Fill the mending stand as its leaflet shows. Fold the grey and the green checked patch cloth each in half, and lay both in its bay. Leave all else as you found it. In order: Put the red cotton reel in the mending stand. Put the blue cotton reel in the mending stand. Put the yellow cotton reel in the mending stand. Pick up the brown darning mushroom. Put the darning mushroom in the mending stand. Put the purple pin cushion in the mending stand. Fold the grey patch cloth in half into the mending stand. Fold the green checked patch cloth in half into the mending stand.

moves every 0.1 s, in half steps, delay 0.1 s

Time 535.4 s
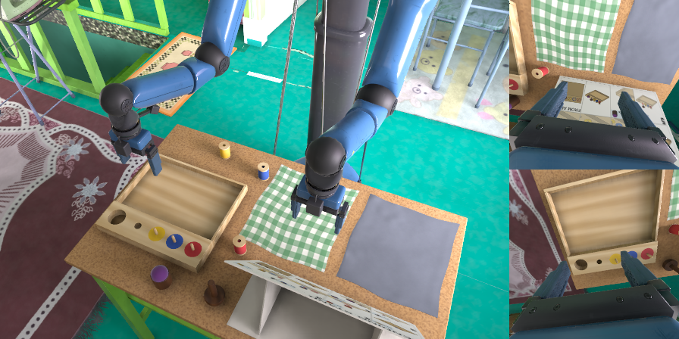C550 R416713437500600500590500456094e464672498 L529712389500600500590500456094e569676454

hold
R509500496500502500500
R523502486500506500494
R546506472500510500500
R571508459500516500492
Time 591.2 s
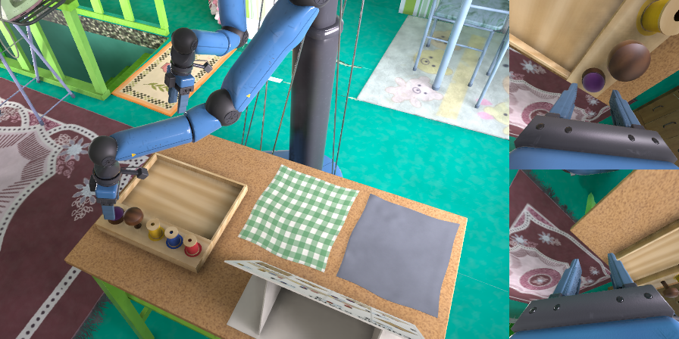C550 R427729511475596485562504422050e473710584 L391737423477597495502495400060e475688463

R494502446509464506500 L543468486479524512500
R494502446509464504500 L550484483480528510500
R494500446509464504500 L554486484480530508500
R494500446509464506500 L556488484479532504500
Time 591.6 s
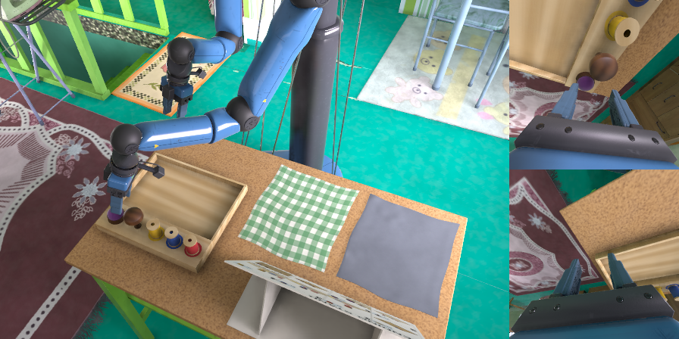C550 R425730499475596485581512442050e468709574 L402732420467593486483480404057e488697467

R494500448509464506500 L558488483480532500500
R493500450509464506500 L560486483480532496500
R494502448509464506500 L562486483480530496496
R494502448509464506500 L562488485483530495500
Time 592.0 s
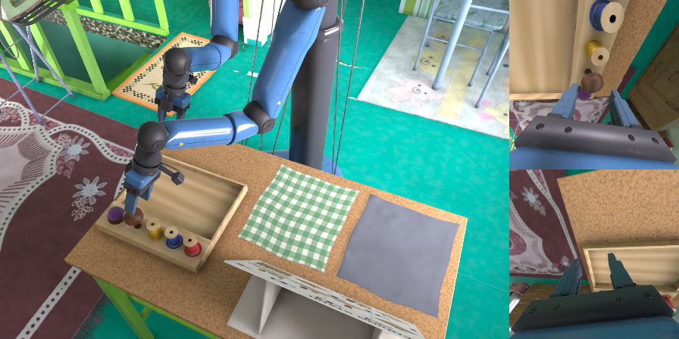C550 R424730488475596486593520468050e465707564 L415729416464591480461466415057e498702470

R494500448509464506500 L562488485483532493495
R493500450509464506500 L562486483483532491500
R494500448509464506500 L562486483486532489500
R494500448509464506500 L564488486490532488500
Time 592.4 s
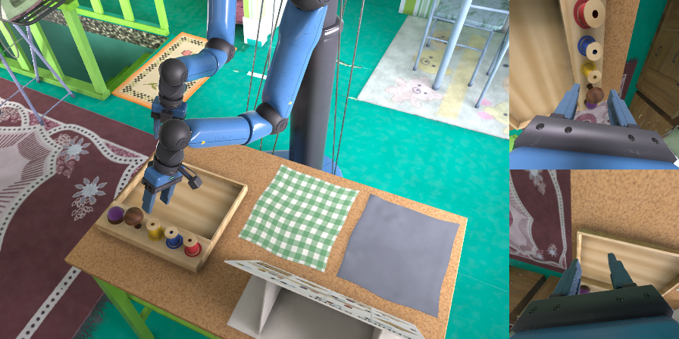C550 R423731476475596486597525496050e462705555 L429726413464591478439460432052e505705472

R494500448509464506500 L563490488493532484500
R492500446509464506500 L563498488495532483500
R492502446509464506500 L557508489498530481497
R494502446509464506500 L538526493501518484500
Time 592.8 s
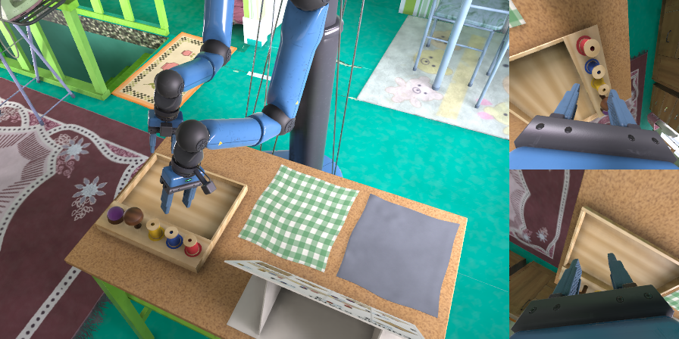C550 R421731463474596486591529528050e460700545 L443726410472595483419467452052e509706472

R494500448507466503500 L516540499504508491500
R494500458506474503500 L504530501
R495500471506482503500 L502510500
R499498482504488503500
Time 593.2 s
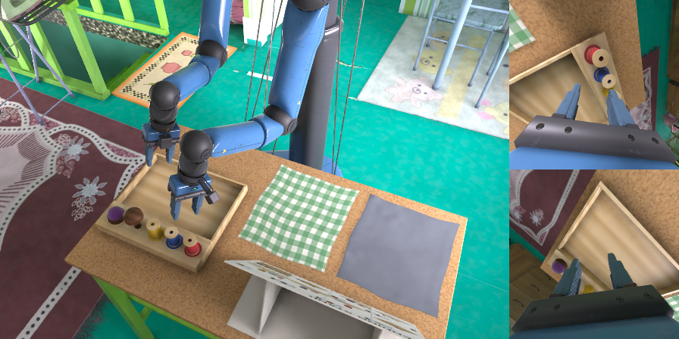C550 R420732455475596486585529545050e458696537 L445731410474596485417470453049e510706472

R500498488500494502500
R499500496500498500500
R498500500500498500500
hold
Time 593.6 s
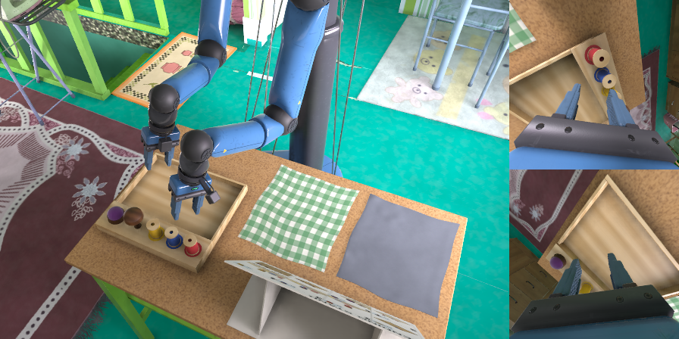C550 R420731453474596486583529548050e458695536 L445731410474595485417470453049e510706472

hold
hold
B498503503
B494508509
B490513516
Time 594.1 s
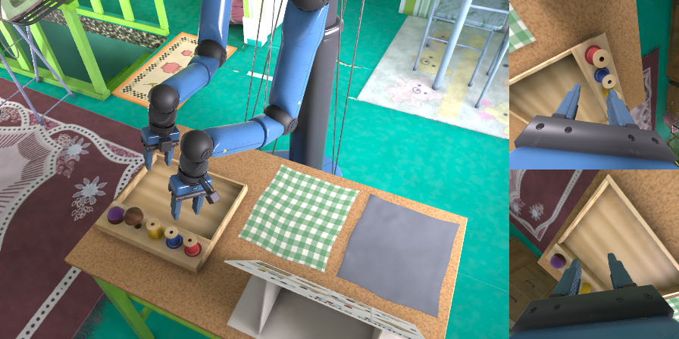C550 R421732452475596485582529549050e460695534 L446731409475596485417470452049e513706471

B486517523
B482522529
B478526534
B475529538
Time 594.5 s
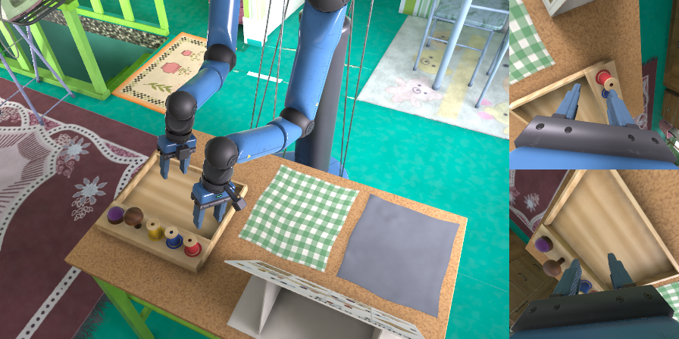C550 R439732442476596484578529555050e472695526 L467731400476596483421470446049e531706467

B473532542
B471535546
B469537549
B467537550
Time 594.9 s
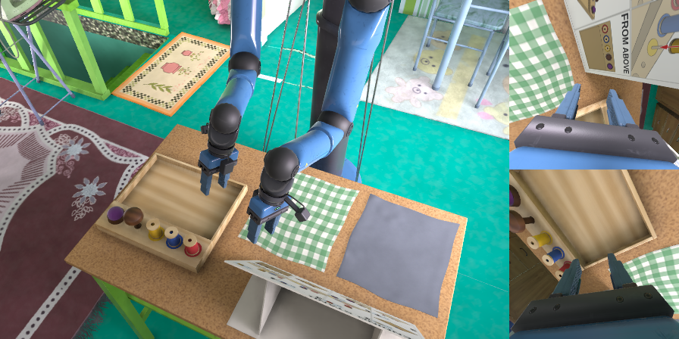C550 R477732425479596480569529566050e494695514 L511731388479596480430470435049e560706464

B467538550
B468538550
B469537549
B469535547
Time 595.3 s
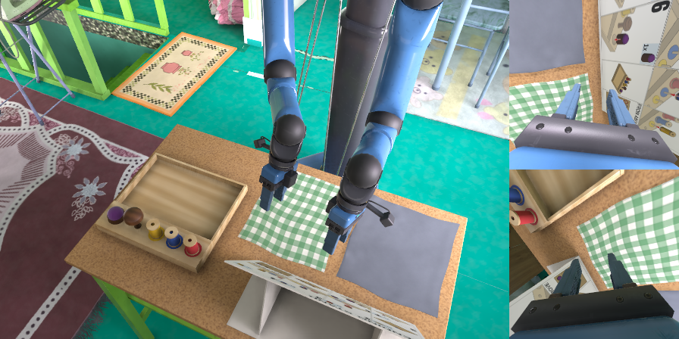C550 R517731414482596477558529576050e521695504 L557731383482595477441470425049e594706465

B472533544
R500498502 B475530540
B478526536
B481523530
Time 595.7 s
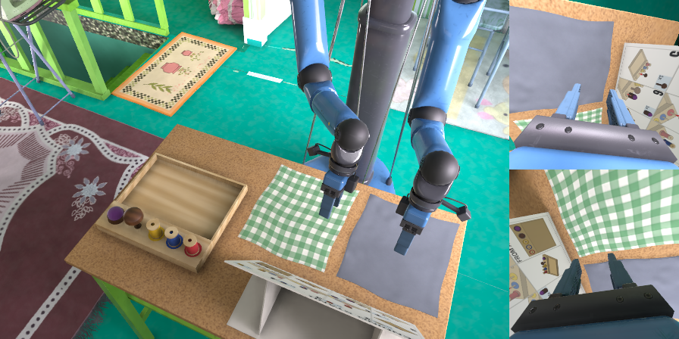C550 R551731409484596475548530582050e543695500 L594731384485595475451470418049e620706470

B485519524
B488514518
B493509512
hold
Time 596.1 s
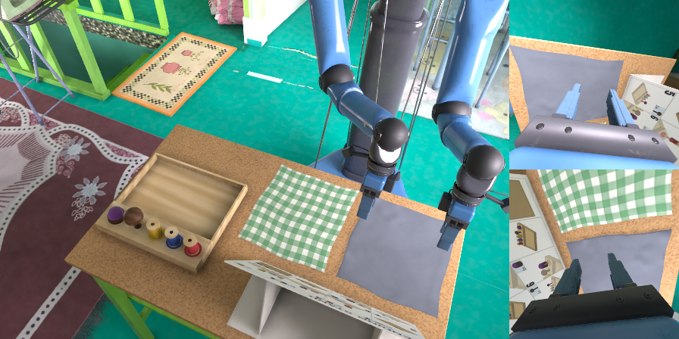C550 R566731409486596474544530585050e554695499 L611731386486595474456470415049e632706474

hold
hold
hold
hold
